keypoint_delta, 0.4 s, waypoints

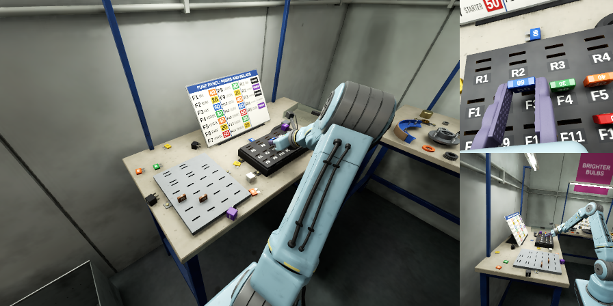R 198 478 694, -53 52 67, 78 0 63, 28. Base. Head -38 38. Camera 561, 0 62 78, 100 0 0

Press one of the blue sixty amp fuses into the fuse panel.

R499521500523502517480502483 B500500500
